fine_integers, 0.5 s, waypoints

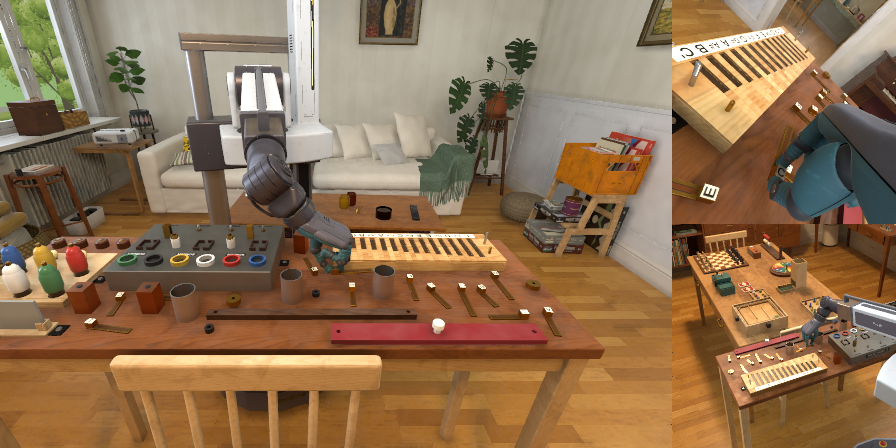R 617 49 47, 1 3 -100, 22 98 3, 0, tips 15 39 121, 16 64 122, 7 33 77, -8 28 67, -16 31 58. Base. Camera 1156 -145 426, -84 31 -44, 34 94 2
61693,4877,4739,3464,31187,508,0,1490,3906,12118,1598,6403,12246,659,3294,7683,-796,2847,6733,-1646,3104,5803,0,0,0

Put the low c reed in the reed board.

62252,15303,8739,10176,29180,240,44,1621,5166,11618,1766,5144,11951,662,3205,7160,-793,2859,6312,-1604,3111,5815,-15,4,-1
